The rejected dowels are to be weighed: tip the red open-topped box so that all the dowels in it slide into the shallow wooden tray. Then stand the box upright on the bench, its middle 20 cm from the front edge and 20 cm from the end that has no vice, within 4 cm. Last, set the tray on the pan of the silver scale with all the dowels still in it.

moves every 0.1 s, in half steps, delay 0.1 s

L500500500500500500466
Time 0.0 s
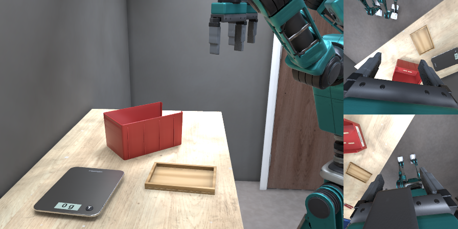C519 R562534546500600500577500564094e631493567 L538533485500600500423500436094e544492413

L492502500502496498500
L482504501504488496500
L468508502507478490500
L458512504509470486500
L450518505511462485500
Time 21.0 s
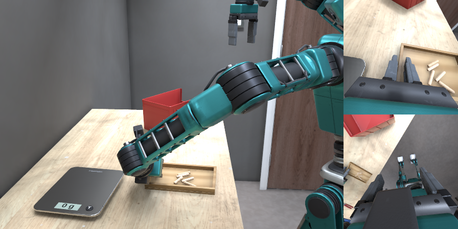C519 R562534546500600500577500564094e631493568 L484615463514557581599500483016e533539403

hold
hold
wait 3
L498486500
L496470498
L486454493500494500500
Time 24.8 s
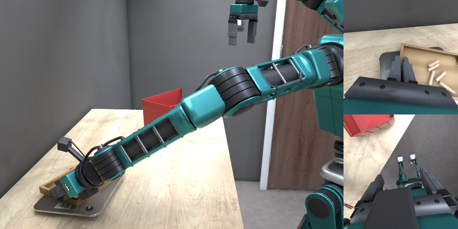C519 R562534546500600500577500564094e631493567 L426611428429557541549500587013e529542408

hold
hold
L500498500
L502486498
L506470496
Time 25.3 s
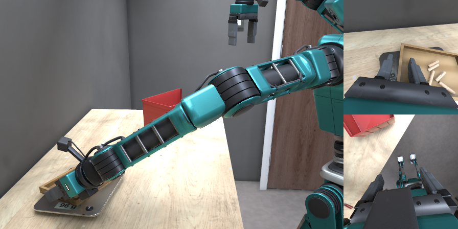C519 R562534546500600500577500564094e631493567 L426611428429557541550500587040e529542408

L510452493
L515436491
L525424485
L535418480
L546420475
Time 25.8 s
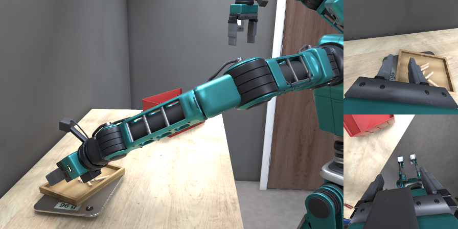C519 R562534546500600500577500564094e631493567 L430596426429557541549500587040e537534399

L552428471
L552446471
L550464473
L539478476
L527488484
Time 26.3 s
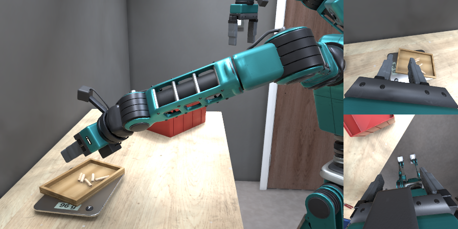C519 R562534546500600500577500564094e631493567 L444579418429557540549500587040e552521390

L514496493
L504500498
hold
hold
L500500500
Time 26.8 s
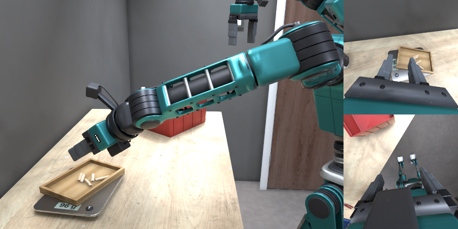C519 R562534546500600500577500564094e631493567 L448577416429557541549500587040e555519389

hold
hold
hold
hold
hold
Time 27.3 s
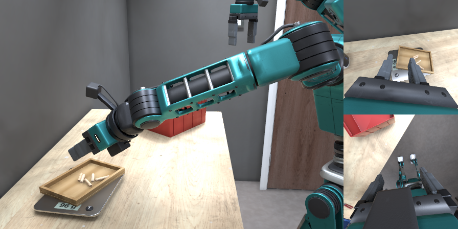C519 R562534546500600500577500564094e631493567 L448577416429557541550500587040e555519389

done
